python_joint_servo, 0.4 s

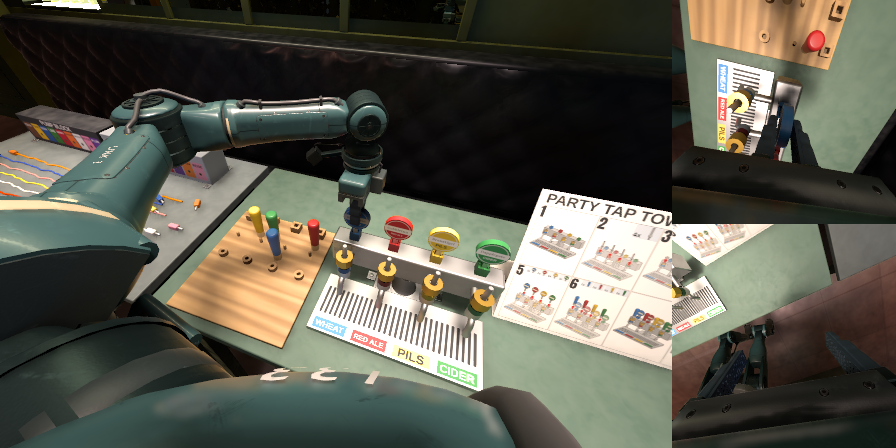R joints 9 111 12 121 -61 97 -147, 309 -368 384, 0 0 -100, 0 -100 0, 110. L joints 83 48 -85 100 85 -91 153, 472 220 200, 0 0 -100, 98 19 0, 19. Torso joints 434. Base. Head 32 45. Camera 99 43 584, 60 37 -71, 52 -85 0
right.servo_j([0.154, 1.943, 0.218, 2.109, -1.059, 1.686, -2.561])
right.gripper.move(0.110)
left.servo_j([1.455, 0.830, -1.484, 1.746, 1.492, -1.587, 2.669])
left.gripper.move(0.019)
torso.move(0.434)
base.move(0.000, 0.000, 0.000)
head.move(0.551, 0.786)

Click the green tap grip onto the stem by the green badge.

right.servo_j([0.154, 1.942, 0.217, 2.110, -1.060, 1.686, -2.561])
left.servo_j([1.459, 0.831, -1.481, 1.748, 1.495, -1.592, 2.670])
left.gripper.move(0.026)
head.move(0.550, 0.786)
